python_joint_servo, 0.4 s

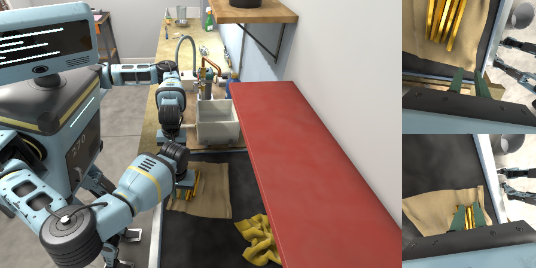R joints 112 35 -99 101 -86 84 -24, 475 -152 46, 0 0 -100, -100 0 0, 19. L joints 104 20 -89 103 88 -90 -2, 422 36 46, 0 -1 -100, -100 -9 0, 26. Torso joints 482. Base. Camera 590 -599 746, -6 74 -67, 100 9 0
right.servo_j([1.948, 0.608, -1.729, 1.763, -1.506, 1.459, -0.423])
right.gripper.move(0.019)
left.servo_j([1.813, 0.353, -1.557, 1.802, 1.542, -1.572, -0.030])
left.gripper.move(0.026)
torso.move(0.482)
base.move(0.000, 0.000, 0.000)

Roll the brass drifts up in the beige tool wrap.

right.servo_j([1.951, 0.666, -1.723, 1.864, -1.508, 1.462, -0.472])
left.servo_j([1.803, 0.354, -1.563, 1.816, 1.531, -1.566, 0.005])
